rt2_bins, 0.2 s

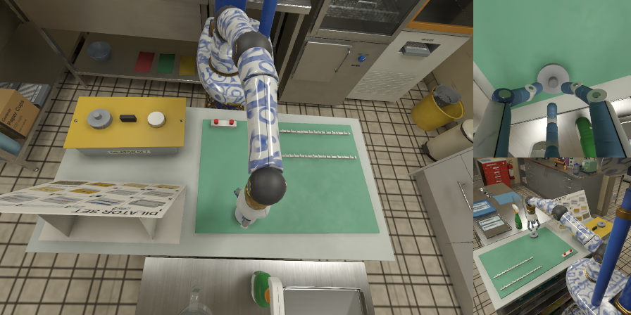R 687 87 91, -1 -1 -100, 75 66 -1, 36, tips 0 -26 146, 22 13 147, -23 13 147. Base. Camera 811 1 732, -42 7 -91, -2 100 8

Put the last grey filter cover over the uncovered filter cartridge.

0 129 129 120 128 128 128 191 128 128 128 128 128 128 128 128 128 128 128 128
